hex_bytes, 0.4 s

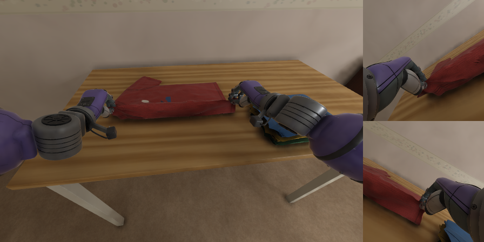R 188 310 414, -22 82 53, -14 -57 81, 0, tips 17 47 121, 21 59 126, 5 54 124, -12 51 122. L -239 310 367, -7 82 57, 9 57 -82, 0, tips 15 -46 121, 20 -60 126, 5 -60 125, -12 -54 122. Base. Head -6 45. Camera 376, 0 71 71, 100 0 0

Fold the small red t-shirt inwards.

80F6C58007E57FD7F9FFF8008008008008008008008008008008008007FE940800800800800FFF800800800800800800800800800800800800800800800800800
